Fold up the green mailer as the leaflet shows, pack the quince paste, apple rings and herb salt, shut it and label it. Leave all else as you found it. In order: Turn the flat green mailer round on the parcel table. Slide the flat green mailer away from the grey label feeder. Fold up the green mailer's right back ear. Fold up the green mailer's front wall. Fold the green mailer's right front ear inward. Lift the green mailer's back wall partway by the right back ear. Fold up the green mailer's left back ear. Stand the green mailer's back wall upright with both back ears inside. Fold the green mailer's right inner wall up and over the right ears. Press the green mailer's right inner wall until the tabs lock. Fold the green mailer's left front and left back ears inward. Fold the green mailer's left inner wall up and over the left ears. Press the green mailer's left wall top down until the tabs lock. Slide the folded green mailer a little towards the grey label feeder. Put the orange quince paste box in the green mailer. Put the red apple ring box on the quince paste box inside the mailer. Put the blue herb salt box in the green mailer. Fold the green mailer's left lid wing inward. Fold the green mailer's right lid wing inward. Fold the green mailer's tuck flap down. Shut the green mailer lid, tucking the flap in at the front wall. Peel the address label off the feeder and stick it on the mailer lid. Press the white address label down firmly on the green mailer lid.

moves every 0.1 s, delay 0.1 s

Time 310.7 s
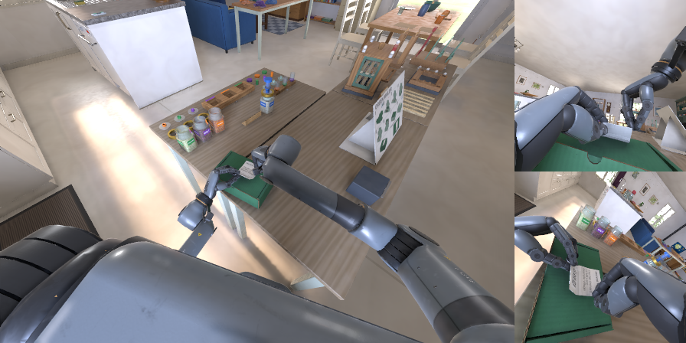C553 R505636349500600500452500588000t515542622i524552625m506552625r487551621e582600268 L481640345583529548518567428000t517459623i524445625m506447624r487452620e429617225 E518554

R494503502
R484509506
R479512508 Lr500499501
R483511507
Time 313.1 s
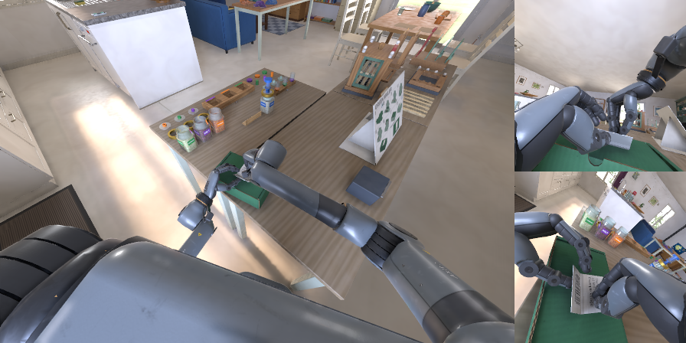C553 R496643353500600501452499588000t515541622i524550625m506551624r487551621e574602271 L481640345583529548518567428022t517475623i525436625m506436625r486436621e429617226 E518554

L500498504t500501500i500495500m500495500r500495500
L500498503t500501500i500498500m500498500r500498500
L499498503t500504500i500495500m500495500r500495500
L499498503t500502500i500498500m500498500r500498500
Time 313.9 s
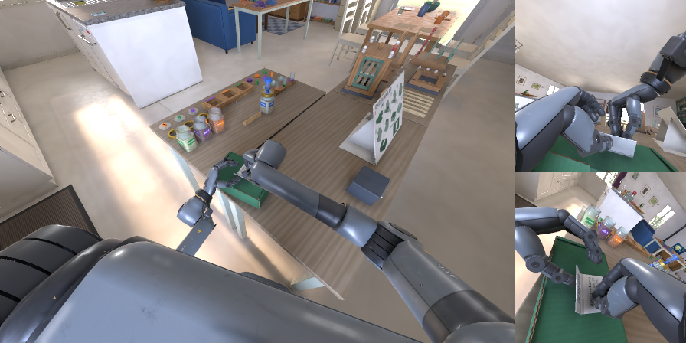C553 R496643353500600501452499588000t515540622i524550625m506550624r487551621e574602271 L480638347583529548518567428040t517481623i526425625m506424625r485425621e428617227 E518554

hold
hold
hold
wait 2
L501501501
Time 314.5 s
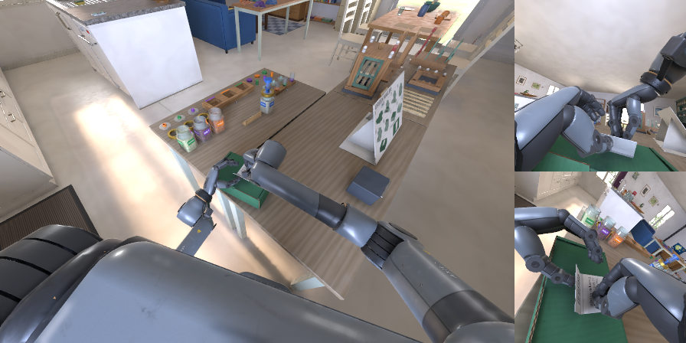C553 R496643353500600501452499588000t515540622i524550625m506550624r487551621e574602271 L480638347583529548518567428041t517482623i526425625m506424625r485424621e428617227 E518554

hold
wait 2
L496500497
L492499494
L490499492
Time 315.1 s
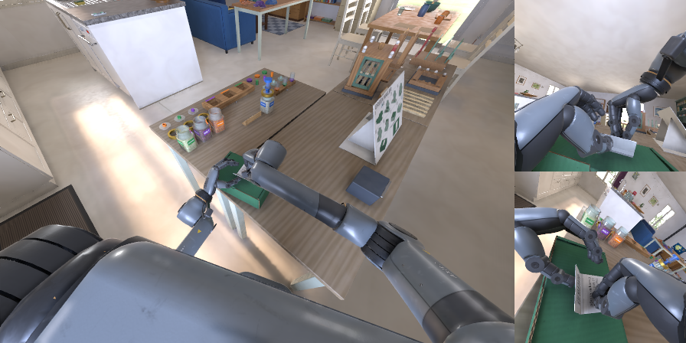C553 R496643353500600501452499588000t515540622i524550625m506550624r487551621e574601270 L480638347583529548518567428041t517482623i526425625m506424625r485424621e428617227 E518554

L491498493
L495499496
hold
hold
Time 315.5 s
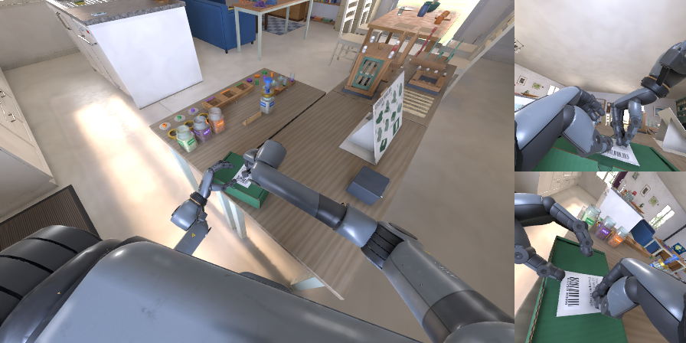C553 R496643353500600501452499588000t515540622i524550625m506550624r487551621e574602271 L476637344583529548518567428041t517482623i526425625m506424625r485424621e426615224 E518554

L489498510496500503500t500502500i500498500m500499500r500498500
R502504500 L479496519492500505500m500498500
R502497500 L478498525490500506500t500503500i500497500m500497500r500497500
R501490502499502499500 L483501527490500506500
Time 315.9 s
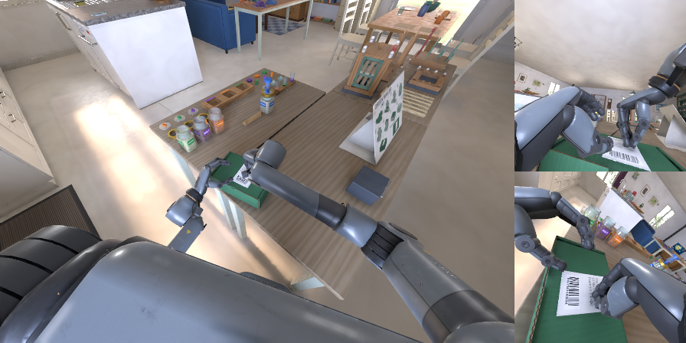C553 R496643353500600500452500588000t515540622i524551625m506551624r487551621e574601271 L471636349581537545515562423044t517483623i526423625m506423625r485423621e417613229 E518554

R496490508500509500500 L489503528491500506500t500503500i500498500m500498500r500498500
R491496513500517500500i500499500e480498508 L493505526492500505500r500498500
R489501515500521500500t500503500 L496507517495500503500i500499500
R488501515500521500500 L499509507
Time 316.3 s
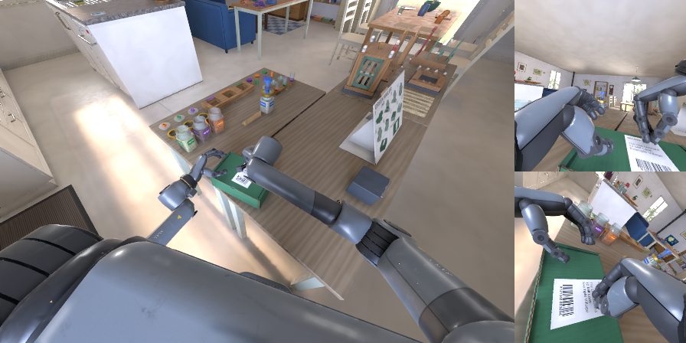C553 R494640356500600500464500593000t515541622i524552625m506551625r487551621e570601272 L466638359579547540510554416049t517486623i526421625m506420625r484421621e409611238 E518554

R490502513501519500500 L501509501
R492504510501515500500i500499499 L502507500
R496507506500509500500 L502505500
R498509502
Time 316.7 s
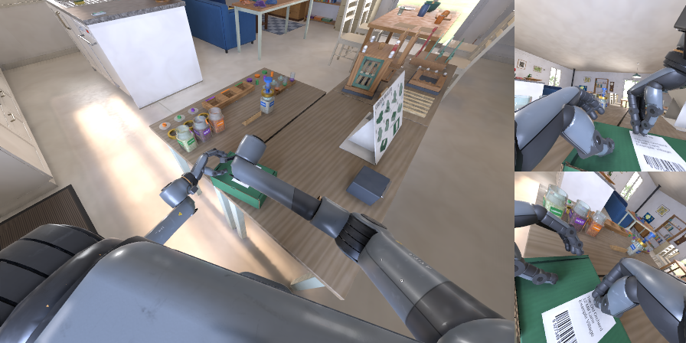C553 R490641362500600500493500600000t515541622i524550625m506551625r487551621e557600275 L466641361578548539510553415047t518484623i527421625m506420625r484420621e410612241 E518554

R495507493 Lt498503500
R489504482e504503498 Lt497504501
R486504477e508500500
R487504477e505502498 Lt496505500
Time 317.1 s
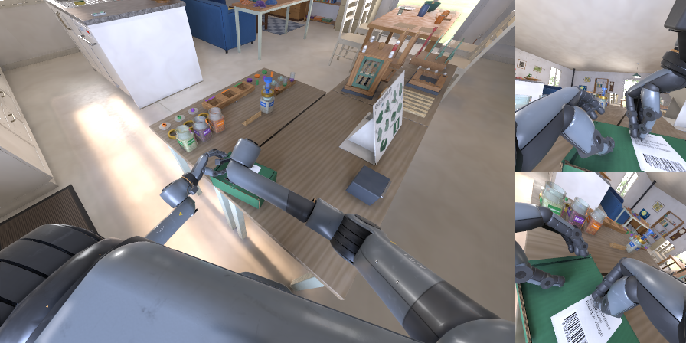C553 R488643359500600500494500600000t515540622i524549624m506551624r487551621e557600275 L466641361578549539510552415047t519484623i527421625m506420625r484420621e410612241 E518554

R487504478e501505494 Lt496506500
R487504478 Lt496507500
R487504477 Lt495507500
R487503478t502516494i499493497m500495498
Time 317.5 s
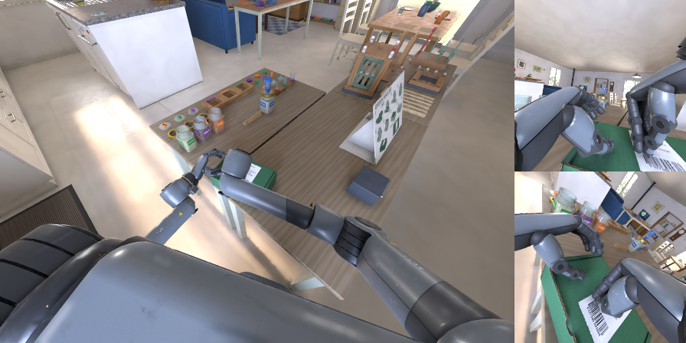C553 R481643349500600500494500600000t514541622i524549624m506551624r487551621e558602273 L466641361578548539510552415047t518484624i527421625m506420625r484420621e410612241 E518554

R492497486t505529486i499486492m500491495 Lt495508500
R499491496t507535480i499482489m500489494
R510492507t507533482 L500504501t495509500
R520497514500500500500
